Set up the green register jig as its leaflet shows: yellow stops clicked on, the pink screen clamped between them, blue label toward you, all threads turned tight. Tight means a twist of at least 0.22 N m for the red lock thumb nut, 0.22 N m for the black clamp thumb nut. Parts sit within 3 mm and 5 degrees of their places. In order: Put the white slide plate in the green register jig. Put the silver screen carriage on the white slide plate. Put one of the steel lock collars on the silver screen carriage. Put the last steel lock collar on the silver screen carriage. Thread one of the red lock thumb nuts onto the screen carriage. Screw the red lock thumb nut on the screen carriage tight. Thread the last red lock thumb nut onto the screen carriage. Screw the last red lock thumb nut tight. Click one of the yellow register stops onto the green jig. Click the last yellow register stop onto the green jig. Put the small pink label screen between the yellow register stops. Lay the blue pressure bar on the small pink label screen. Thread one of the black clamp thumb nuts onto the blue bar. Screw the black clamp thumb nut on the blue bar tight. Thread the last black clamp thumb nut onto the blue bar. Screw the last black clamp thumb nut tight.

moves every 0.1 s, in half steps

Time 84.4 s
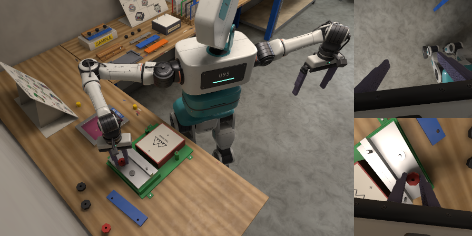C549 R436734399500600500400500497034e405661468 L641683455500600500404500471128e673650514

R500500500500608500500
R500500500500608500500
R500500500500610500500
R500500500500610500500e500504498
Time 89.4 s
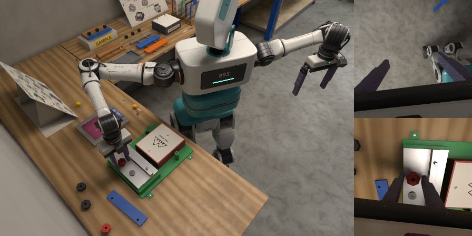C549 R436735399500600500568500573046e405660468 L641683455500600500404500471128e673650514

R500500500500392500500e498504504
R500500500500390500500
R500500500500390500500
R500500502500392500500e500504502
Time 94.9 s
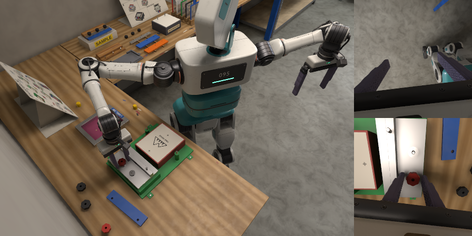C549 R436735399500600500422500437045e406659468 L641683455500600500404500471128e673650514

hold
hold
hold
R500500500500454500500
R500500500500408500500e500504500
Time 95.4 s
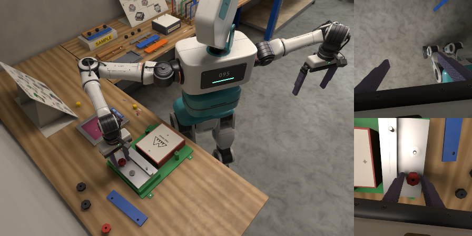C549 R436735399500600500432500427045e406659468 L641683455500600500404500471128e673650514

R500500500498392500500
R500500500498392500500
R500500500500392502500e498506502
R500500500500390502500
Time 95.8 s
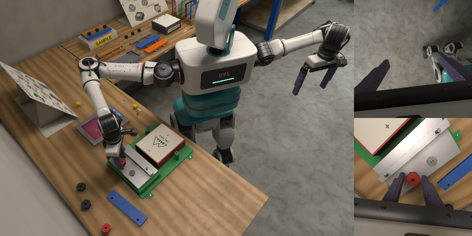C549 R436735399500600500508500400045e406659468 L641683455500600500404500471128e673650514

R500500498500390500500
R500500500500392500500
R500500500500392500500e500502500
R500500500500392500500
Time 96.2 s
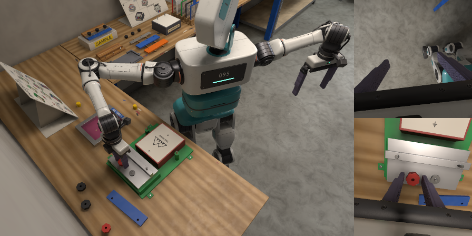C549 R436735399500600500579500439045e406659468 L641683455500600500404500471128e673650514

R500500500500392500500
R500500500500390500500e498506504
R500500500498390500500
R500500500500392500500
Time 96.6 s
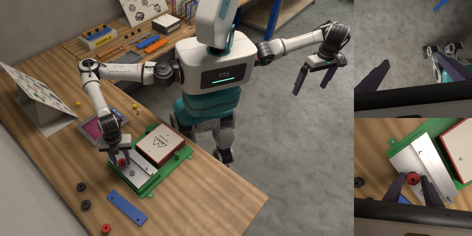C549 R436735399500600500598500518045e405660468 L641683455500600500404500471128e673649514

R500500500500392502500
R500500500500392500500e500504500
R500500500500392500500
R500500500500392500500
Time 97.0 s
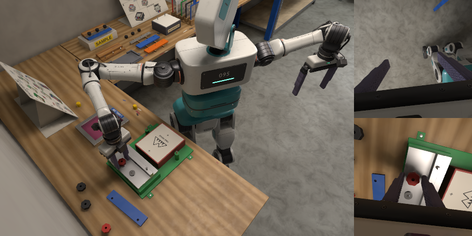C549 R436735399500600500554500584045e405660468 L641683455500600500404500471128e673650514

R500500500500390500500e500504498
R500500500500390500500
R500500500500392500500
R500500502500400500460
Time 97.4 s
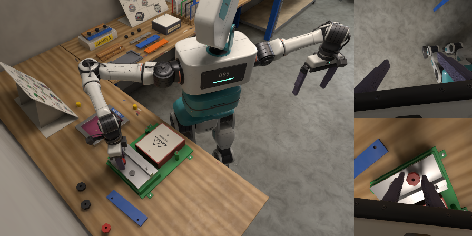C549 R436735399500600500474500596045e405660468 L641683455500600500404500471128e673650514

R500500500500436500460
R500500500500474500460
hold
hold
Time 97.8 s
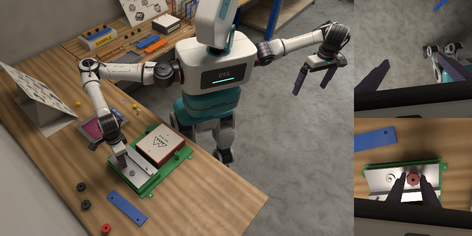C549 R436735399501600500446500584034e405660468 L641683455500600500404500471128e673650514

R500500500500500500490
R500500500500500500490
R500500500500500500490
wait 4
R500500500500546500500e500508498
R500500500500590500500
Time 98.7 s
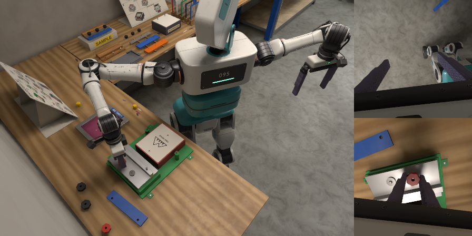C549 R436735399500600500468500595033e405661468 L641683455500600500404500471128e673650514

R500500500500604500500
R500500500500606500500
R500500500500606500500e500504498
R500500500500606500500
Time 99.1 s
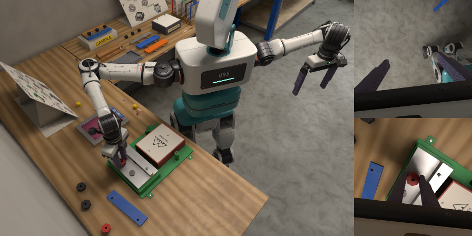C549 R436735399500600500546500589033e405660468 L641683455500600500404500471128e673650514

R500500500500606500500
R500500500500606500500
R500500500500606498500e500500502
R500500500500602498500
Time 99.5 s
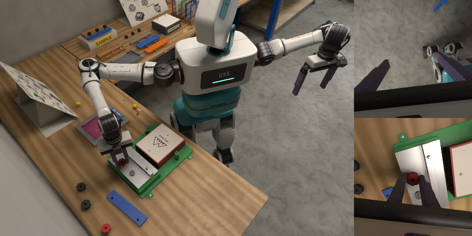C549 R436735399500600500596500528033e405660468 L641683455500600500404500471128e673650514

R500500500500576498500
R500500500500550498500
R500500500500538498500
R500500500500536498500
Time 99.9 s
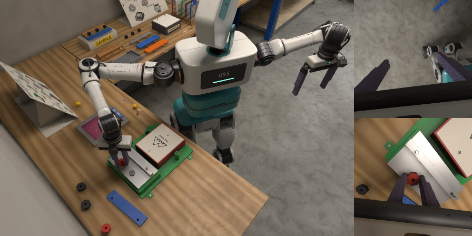C549 R436735399500600500599500489033e405659468 L641683455500600500404500471128e673650514

R500500500500534498500
R500500500500540498500e500506500
R500500500500566498500
R500500500500586498500
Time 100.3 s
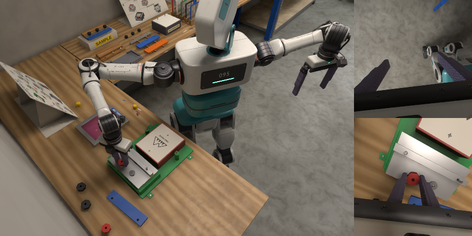C549 R436735399500600500586500450033e405660468 L641683455500600500404500471128e673650514

R500500500500574498500
R500500500500550498500
R500500500498538500500
R500500500500498500500
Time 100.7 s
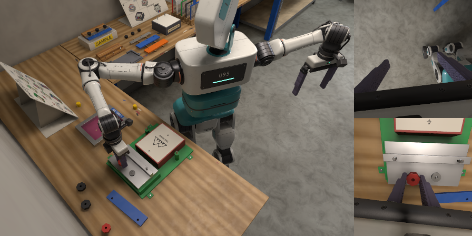C549 R436735399500600500564500423033e406659468 L641683455500600500404500471128e673650514

hold
hold
hold
hold
R500500500500512500500
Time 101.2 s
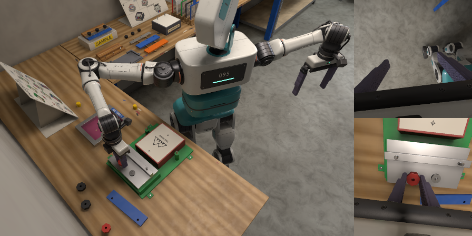C549 R436735399500600500569500427032e406659468 L641683455500600500404500471128e673650514

R500500500500526500500
R500500500500524500500
hold
hold
